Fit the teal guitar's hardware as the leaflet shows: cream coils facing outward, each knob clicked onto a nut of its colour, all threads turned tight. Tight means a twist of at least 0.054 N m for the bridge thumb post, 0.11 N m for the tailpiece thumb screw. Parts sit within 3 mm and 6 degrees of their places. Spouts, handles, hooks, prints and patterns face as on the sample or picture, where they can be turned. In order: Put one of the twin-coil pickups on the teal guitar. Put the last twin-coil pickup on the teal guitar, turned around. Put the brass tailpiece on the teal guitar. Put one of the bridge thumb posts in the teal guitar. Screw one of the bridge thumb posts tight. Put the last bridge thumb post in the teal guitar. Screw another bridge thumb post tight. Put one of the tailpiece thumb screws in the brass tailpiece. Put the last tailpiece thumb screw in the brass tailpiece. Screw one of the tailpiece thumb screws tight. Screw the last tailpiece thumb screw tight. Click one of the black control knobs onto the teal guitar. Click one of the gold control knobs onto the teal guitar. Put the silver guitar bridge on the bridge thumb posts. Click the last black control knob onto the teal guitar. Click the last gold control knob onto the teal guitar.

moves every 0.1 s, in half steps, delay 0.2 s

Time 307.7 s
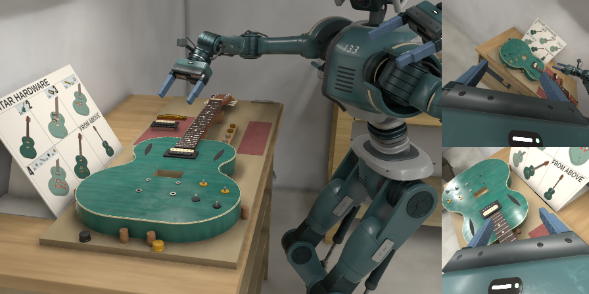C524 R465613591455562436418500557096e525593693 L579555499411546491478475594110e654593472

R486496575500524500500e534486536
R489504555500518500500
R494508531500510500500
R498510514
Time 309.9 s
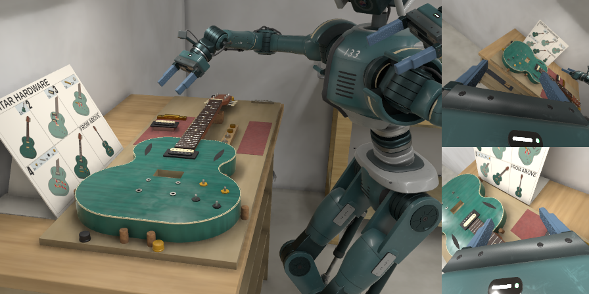C524 R459611608436561453441500581096e538590693 L574555486411546494480475595110e648593456

B511534490
B512535489
B512536489
B512537489
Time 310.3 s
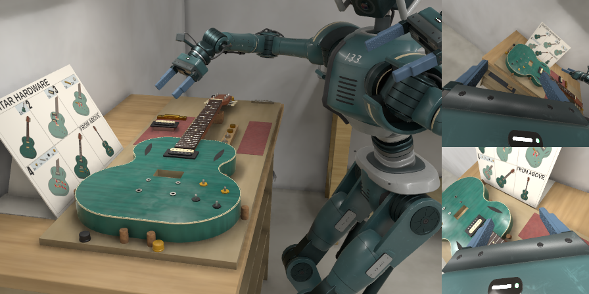C524 R457611598435561455443500582096e539590680 L569555472411546496483475595110e642593441

B512538488
B513539488
B513539488
B512538489
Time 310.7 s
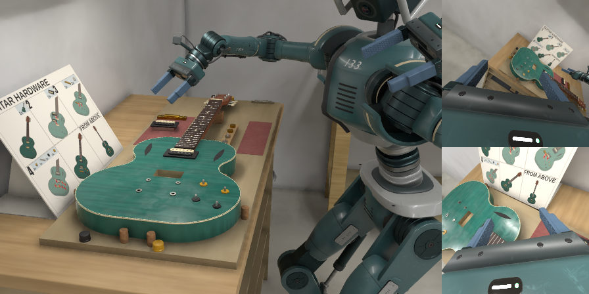C524 R456611587434561457446500584096e540590666 L564555459411546499486475596110e635593423

B512537489
B512536489
B512535489
B511533490
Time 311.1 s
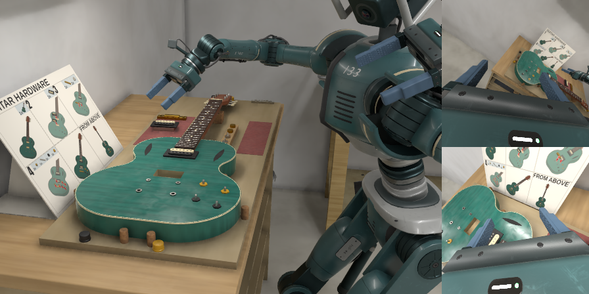C524 R453611574432561460449500586096e540590651 L556555441411546503490475596110e626593404

B510531491
B509529491
B509527492
B508525493
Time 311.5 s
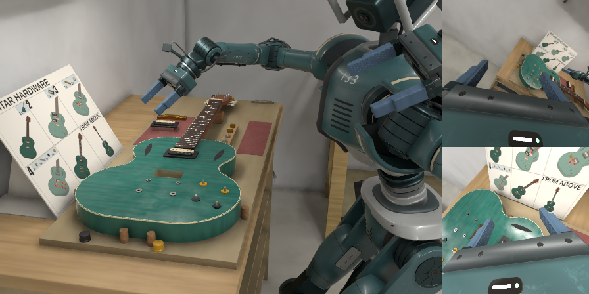C524 R450611564431561462452500588096e540590637 L549555428411546505493475596110e618593388

B507522494
B506518494
B505515495
B504512496
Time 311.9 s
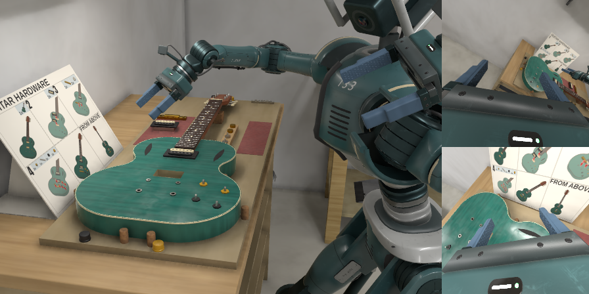C524 R448611555430561464454500589096e539590627 L543555417411546507495475597110e612593377

B503509497
B501506498
hold
hold
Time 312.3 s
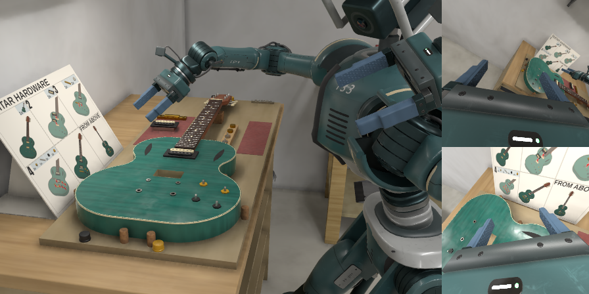C524 R447611551429561465455500589096e539590622 L540555412411546509496475597110e609593371

hold
hold
hold
hold
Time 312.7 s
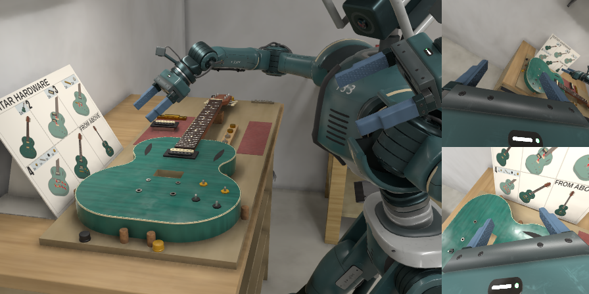C524 R447611551429561465455500589096e539590622 L540555411411546509496475597110e609593370

hold
R499492511500508500500
R500484524500518500500
R497486539500526500500
R496494549500534500512
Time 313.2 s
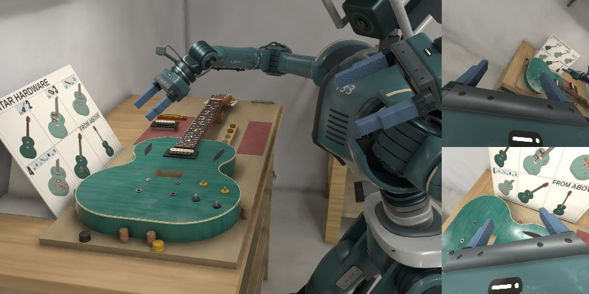C524 R447609553428561468459500591096e539590622 L540555411411546509496475597110e609593370

R497500554500538500500
R499504553500538500500
R499508553500538500500
R499508553500536500500
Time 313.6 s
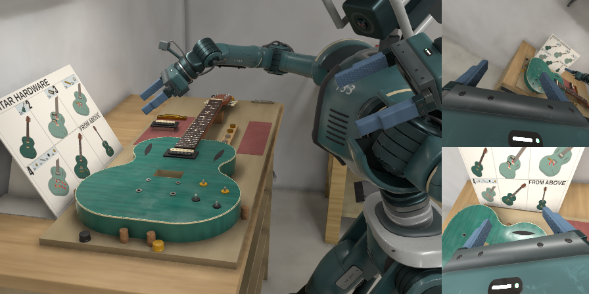C524 R446608562423561485480500598108e541589623 L540555411411546509496475597110e608593370

R499510553500536500500
R499512553500538500500
R499512553501538498500
R501512554501538498500
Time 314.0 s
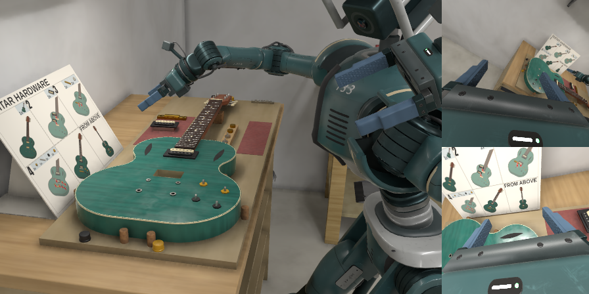C524 R446610575422561510512500599108e541590623 L540555411411546509496475597110e608593370

R504514553500538500500
R502514552500536500500e493500497
R502516552500536500500e486498491
R502514552502538501500
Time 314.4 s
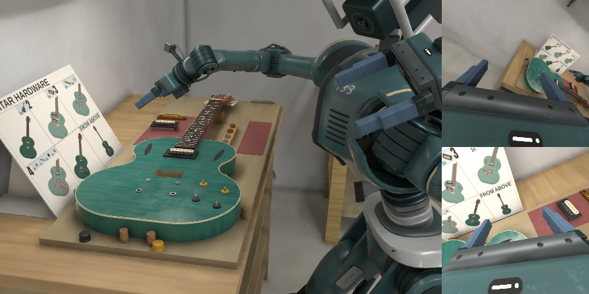C524 R446613587428562532540500592108e539591622 L540555411411546509496475597110e608593370

R505516551503538499500
R505518551500536500500
R505518551500536500500
R506518552500538500500
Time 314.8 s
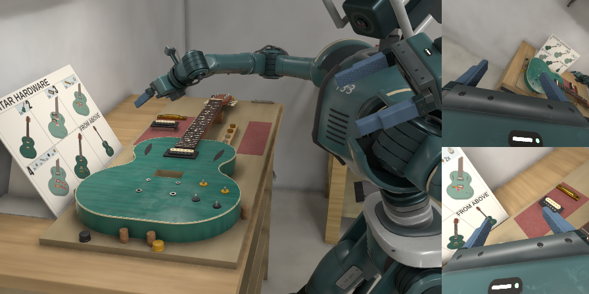C524 R447617598440561551564499577108e536592620 L540555411411546509496475597110e609593370

R505520549500538500500
R505522549500536500500
R505522549500536500500e483492490
R506522547501538498500e479480488
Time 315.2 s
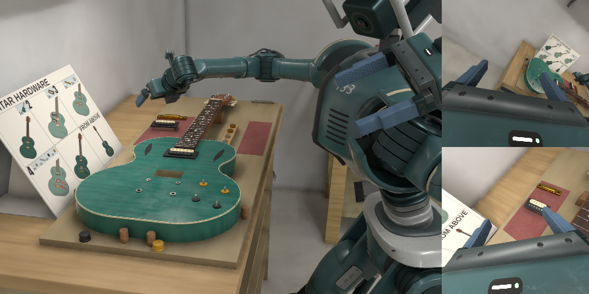C524 R448621610456561566583499556108e533594617 L540555411411546509496475597110e609593370

R506524547500538500500e476482484
R506526547500536500500e478482485
R506530547500536500500e475484482
R507532545500536500500e473488478
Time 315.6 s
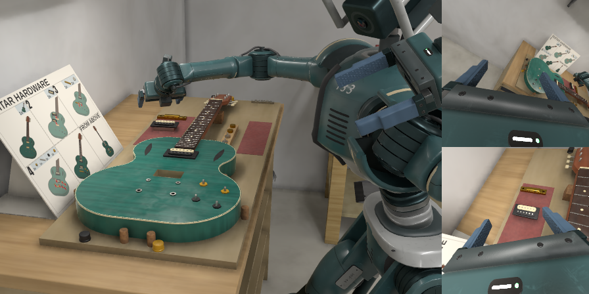C524 R449626619475561575594498533108e529591615 L540555411411546509496475597110e609593370

R508536544500536500500e472492476
R506540543500536500500e470506470
R505544536500530500500
R505544527500522500500
